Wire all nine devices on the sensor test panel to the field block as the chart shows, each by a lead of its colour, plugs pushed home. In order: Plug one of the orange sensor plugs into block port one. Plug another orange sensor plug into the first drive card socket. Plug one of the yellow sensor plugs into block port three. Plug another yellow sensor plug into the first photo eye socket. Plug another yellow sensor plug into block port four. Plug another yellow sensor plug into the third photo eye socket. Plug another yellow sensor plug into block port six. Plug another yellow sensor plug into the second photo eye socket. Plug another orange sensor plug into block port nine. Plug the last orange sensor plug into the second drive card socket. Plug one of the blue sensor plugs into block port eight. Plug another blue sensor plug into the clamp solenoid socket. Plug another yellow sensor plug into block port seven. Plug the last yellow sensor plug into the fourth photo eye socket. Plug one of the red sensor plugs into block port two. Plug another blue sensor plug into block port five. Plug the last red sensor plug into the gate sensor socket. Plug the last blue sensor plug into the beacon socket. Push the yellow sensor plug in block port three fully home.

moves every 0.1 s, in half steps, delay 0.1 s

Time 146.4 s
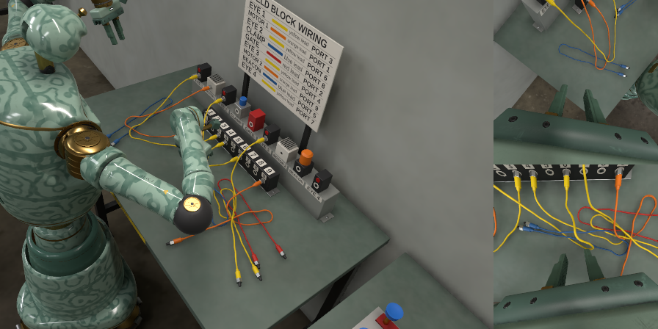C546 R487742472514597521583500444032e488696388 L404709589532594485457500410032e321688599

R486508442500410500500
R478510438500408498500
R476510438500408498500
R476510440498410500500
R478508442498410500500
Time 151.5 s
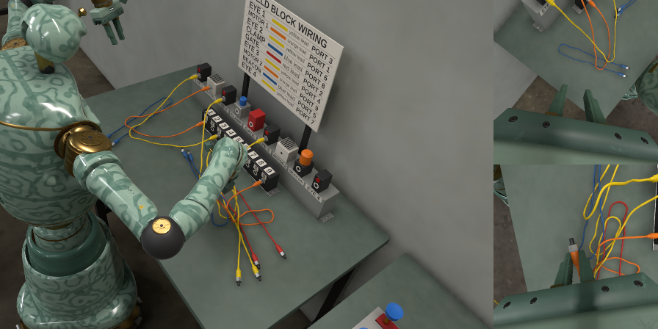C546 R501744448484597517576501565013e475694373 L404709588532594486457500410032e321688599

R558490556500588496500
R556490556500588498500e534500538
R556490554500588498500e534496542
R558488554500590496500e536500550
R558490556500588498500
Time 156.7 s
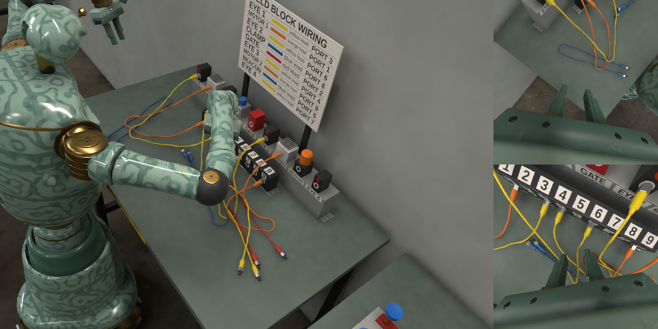C546 R502743501505597523599499484032e498699416 L404709588531594485457500410032e321688599

R396536553502434500500
R400548549502438502500
R420558540500452502500
R452564524500472500500
R478554510502486500500
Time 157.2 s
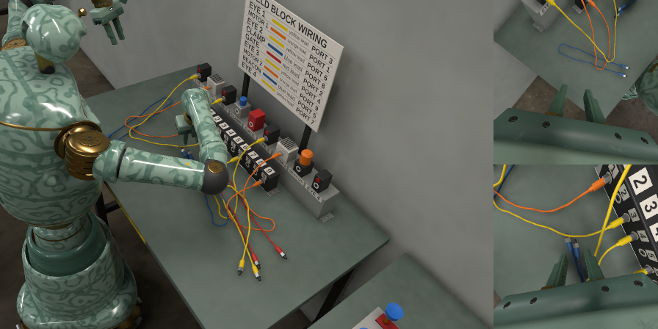C546 R476755514491597522592499540032e498708431 L404709589531594486457500410032e321688599

R492526500
hold
hold
hold
hold
hold
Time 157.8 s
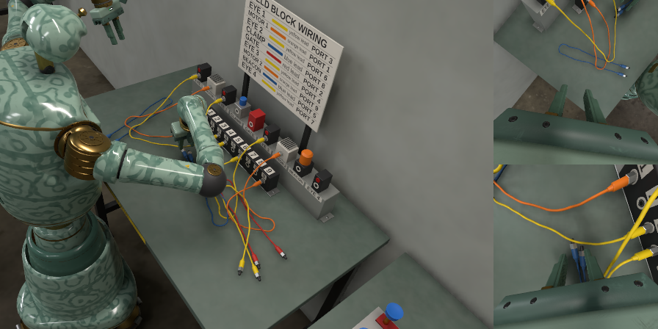C546 R473762516490597522589499545032e497713433 L404709589532594485457500410032e321688599

R500500500
R498502504500500500489
R492504512498502502500
R488510516
R488514516
R490518514500502500500
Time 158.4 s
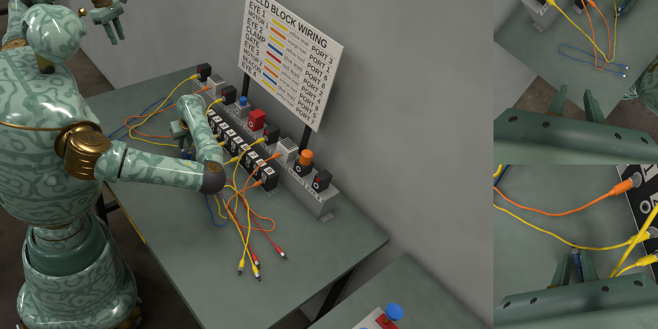C546 R471764518489597521589500545021e497713435 L404709589531594485457500410032e321688599

R492520510
R494520504
R498518500
R500512500
R500508500
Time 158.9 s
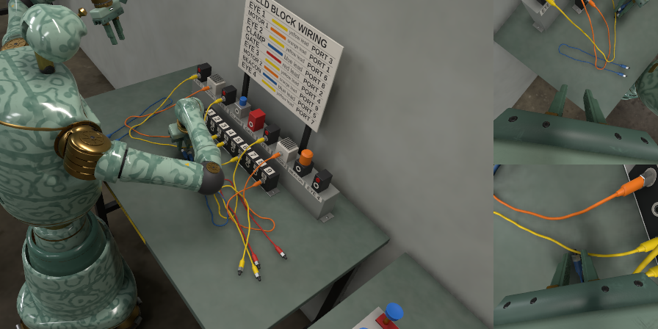C546 R470769520489597522590500544021e496717438 L404709589531594485457500410032e321688599

R498508500
R496514504
R496516498
R502510482
R508508470
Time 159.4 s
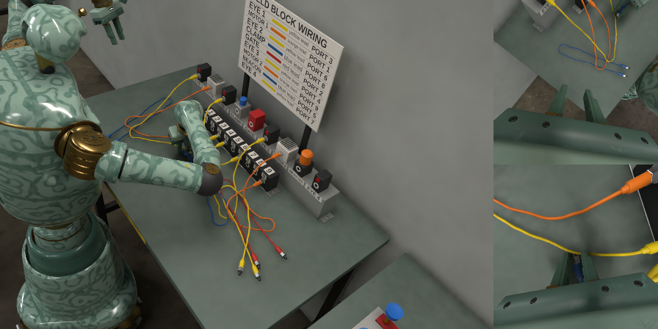C546 R469771520489597522590500544021e495718438 L404709589532594485457500410032e321688599

R508510468
R506510474
hold
hold
R498508494
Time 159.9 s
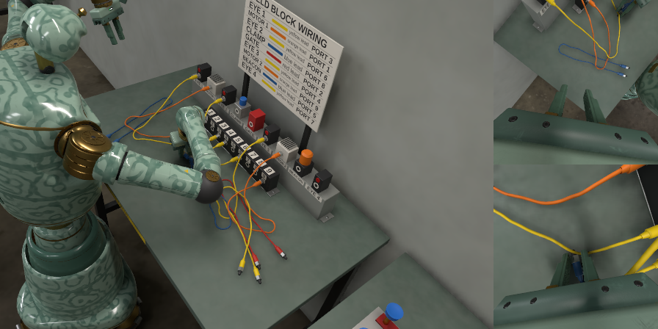C546 R472772515490597523590499544021e496719432 L404709589532594485457500410032e321688599

hold
hold
R500502488492500500500
R502496482484500498500
R506496478478500494500
R510500476474502490500
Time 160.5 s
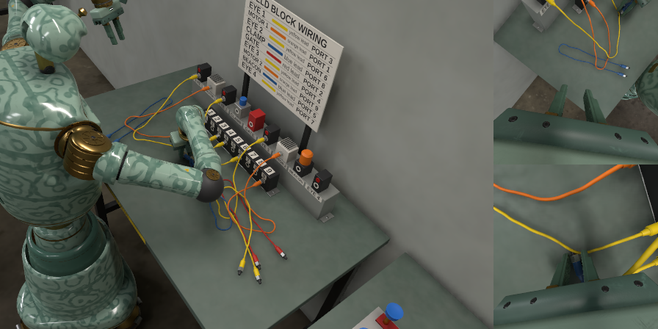C546 R472772514491598518590500544021e496717433 L404709589531594485457500410032e321688599

R506508482482500494500
R502512490492500498500
R500512494
hold
hold
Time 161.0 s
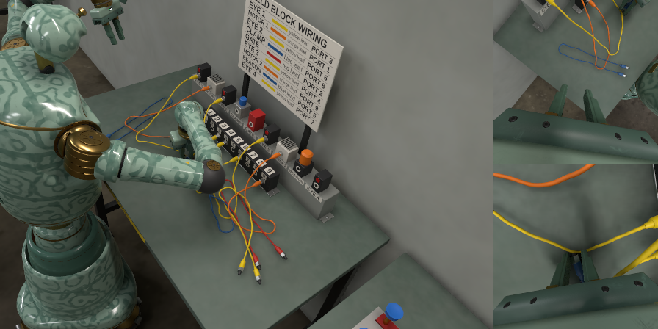C546 R473772511496600507590500544021e497714437 L404709589532594485457500410032e321688599

hold
hold
hold
hold
R498504492494492500500
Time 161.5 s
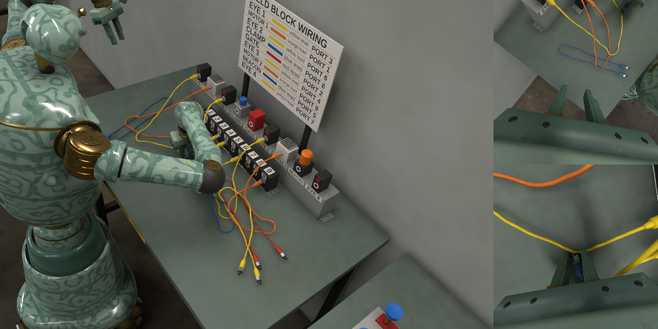C546 R473772511496600507590500544021e497714437 L404709589532594485457500410032e321688599

R498500490494484500479
R498500492494488500500
hold
R496500496498498502500
hold
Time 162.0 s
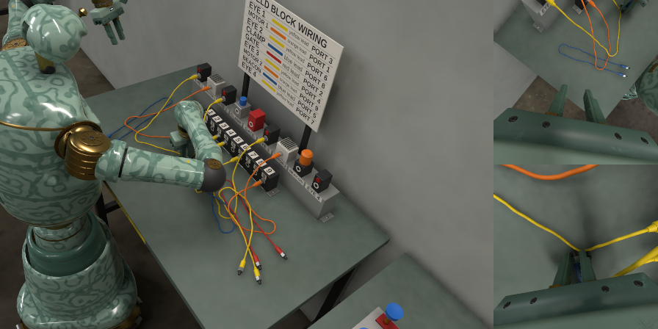C546 R474772510497600504586501550016e497713437 L404709589531594485457500410032e321688599

R494492498504498502500
R488486498508494504500
R474484498514486510500
R460488498520480514500
R452498496520478514500
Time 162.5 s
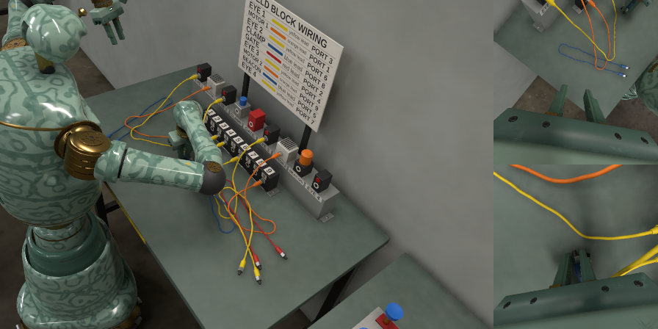C546 R470770509492599509583502555015e497714434 L404709589532594485457500410032e321688599

R452508494518478514500
R464512496512484510500
R482514498506492506513
R492508500
hold
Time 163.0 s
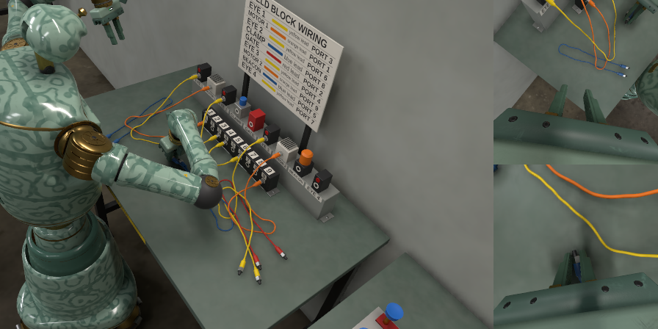C546 R461772508480596520573501568017e495720428 L404709589532594485457500410032e321688599

R498500500
R500500498
R506502492498500498500
R512502484496500496500
R514504484494500496500
